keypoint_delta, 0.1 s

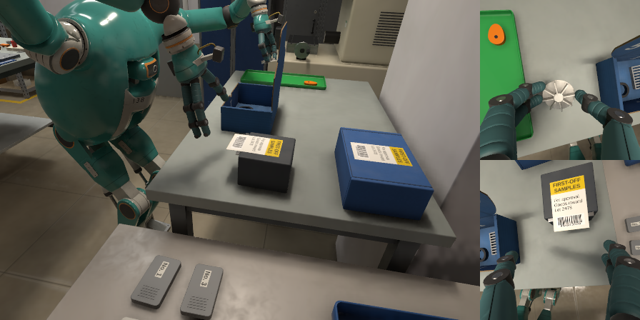R -52 264 611, 40 92 4, -28 16 -95, 126, tips 0 -75 146, 12 74 147, -12 74 147. L 118 263 1132, 28 93 -24, -39 -12 -91, 47, tips 0 31 145, 12 -30 146, -12 -35 146. Base. Camera 1246, 2 54 84, 100 -3 0

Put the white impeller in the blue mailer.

R499499500501501500501501500t500499500i500500500m500500500 L499499500507503515495499486t500495499i500503499m500504499 B500500500
